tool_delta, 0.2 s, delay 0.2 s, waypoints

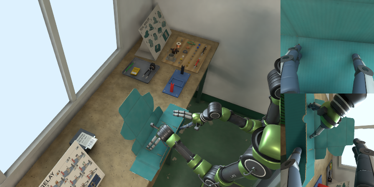R 229 1306 945, -94 32 15, -31 -95 6, 126, tips 0 -78 144, 12 75 147, -12 74 147. L 91 1425 895, -35 92 16, 48 3 88, 126, tips 0 76 145, 12 -74 147, -12 -75 146. Base. Camera 2243, 0 75 67, 100 0 0

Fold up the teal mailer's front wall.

R482497554500498501499t500510504i500500500m500500500 L494499509500498501492t500499501m500505502 B500500500
